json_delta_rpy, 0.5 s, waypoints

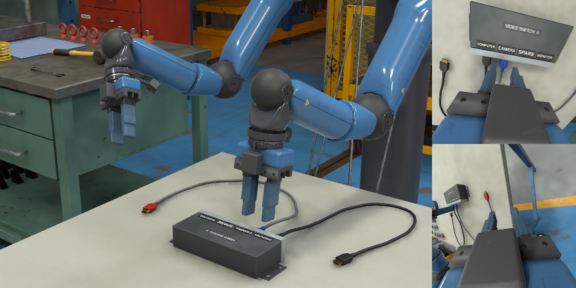R 655 -175 112, 33 52 -79, 15 -85 -50, 36. L 637 235 65, 15 2 -99, 17 -99 0, 33. Camera 1425 1035 594, -61 -71 -33, -75 66 -1

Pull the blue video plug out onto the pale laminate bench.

{"right": {"position": {"x": 0.2, "y": 0.0, "z": -0.2}}, "left": {"position": {"x": 5.4, "y": 2.4, "z": -32.0}, "rotation": {"roll": -0.7, "pitch": 4.8, "yaw": -0.2}}}
